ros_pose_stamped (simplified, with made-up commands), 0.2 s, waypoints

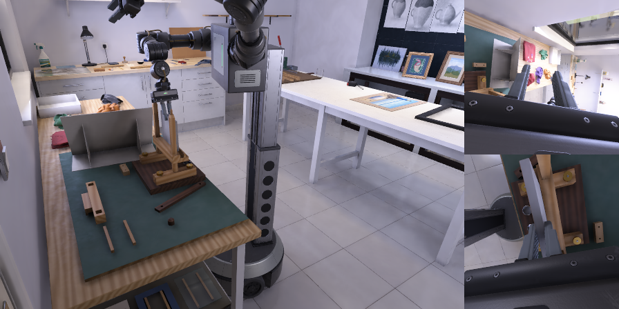R 390 110 289, -8 29 -95, 96 27 0, 12. L 551 282 716, 60 -62 -51, 1 -63 78, 37. Base. Camera 463 1443 736, -24 -87 -43, -96 26 1
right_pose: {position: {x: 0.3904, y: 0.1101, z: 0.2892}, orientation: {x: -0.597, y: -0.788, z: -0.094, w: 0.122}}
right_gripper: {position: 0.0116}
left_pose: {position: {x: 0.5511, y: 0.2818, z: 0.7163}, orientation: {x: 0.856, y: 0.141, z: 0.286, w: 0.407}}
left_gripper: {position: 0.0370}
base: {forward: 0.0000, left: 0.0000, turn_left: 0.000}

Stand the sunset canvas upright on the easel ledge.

right_pose: {position: {x: 0.3915, y: 0.1101, z: 0.2836}, orientation: {x: -0.597, y: -0.788, z: -0.095, w: 0.122}}
right_gripper: {position: 0.0000}
left_pose: {position: {x: 0.5510, y: 0.2818, z: 0.7164}, orientation: {x: 0.856, y: 0.141, z: 0.286, w: 0.407}}
